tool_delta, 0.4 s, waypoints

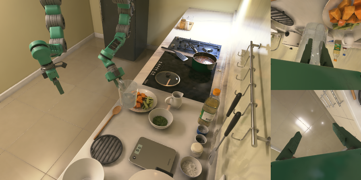R -447 690 794, 10 99 -1, 59 -7 -80, 104. L -75 761 850, 46 64 -61, 80 0 60, 22. Base. Camera 921, 0 67 75, 100 -1 0

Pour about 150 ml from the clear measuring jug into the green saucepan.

R500500500500500500500 L499499499500499500479 B492516484
